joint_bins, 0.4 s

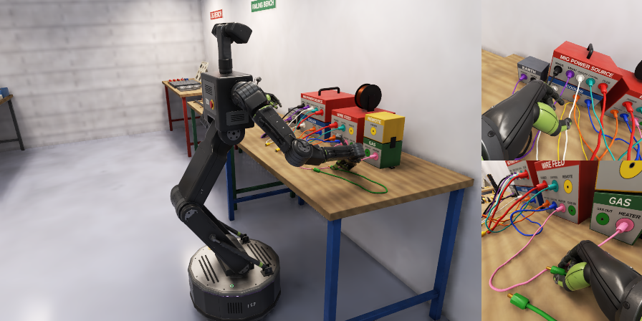R joints 26 43 -28 71 102 -65 -23, 474 -240 817, -32 59 -74, 88 47 -1, 5, tips 15 33 125, 15 63 126, 7 44 74, -9 40 66, -21 39 60. L joints -5 41 26 121 59 -65 55, 462 352 1017, 42 -66 -62, -85 -53 -1, 19, tips 15 -23 124, 15 -70 126, 6 -43 74, -10 -40 66, -21 -39 60. Torso joints 447. Base. Camera -497 -1579 1457, 32 88 -34, 93 -36 -5

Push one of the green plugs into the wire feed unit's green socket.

128 128 128 128 128 128 128 0 131 157 114 133 103 113 128 128 126 128 128 126 129 128 126 128 128 128 128 128 128 128 49 128 128 128 128 128 128 128 128 128 128 128 128 128 128 128 128 128 128 128
